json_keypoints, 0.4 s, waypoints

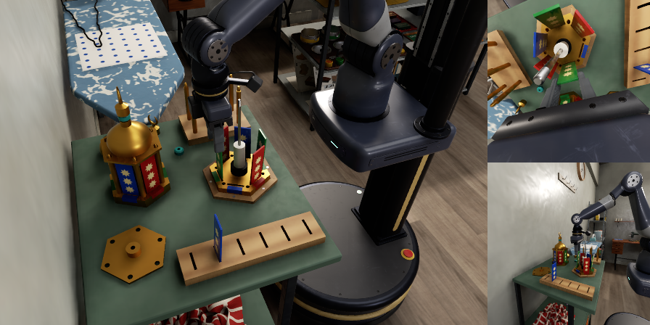R 498 112 130, -3 -1 -100, 0 100 -1, 37. Base. Camera 671 752 683, -25 -68 -68, -94 34 0
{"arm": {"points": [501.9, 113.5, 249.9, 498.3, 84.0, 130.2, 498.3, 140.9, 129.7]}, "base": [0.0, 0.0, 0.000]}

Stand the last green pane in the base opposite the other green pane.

{"arm": {"points": [504.0, 113.7, 243.3, 499.5, 89.4, 123.5, 499.1, 136.4, 123.2]}, "base": [0.0, 0.2, 0.000]}
